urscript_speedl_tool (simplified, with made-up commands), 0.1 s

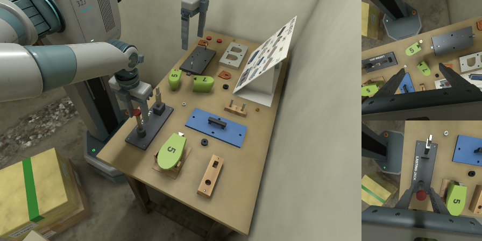R -141 549 457, 3 100 3, 90 -1 -44, 52. L 63 420 777, 0 100 0, 55 0 83, 116. Base. Camera 1477, 2 78 63, 100 -3 0

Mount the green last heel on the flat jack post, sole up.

right: speedl(in_tool([-0.009, 0.003, -0.158, 0.00, 0.00, 0.00]), a=5)
right: rq_move(152)
left: speedl(in_tool([0.033, -0.036, 0.082, 0.00, 0.00, 0.66]), a=5)
left: rq_move(29)
set_base([0.000, 0.000, 0.00])
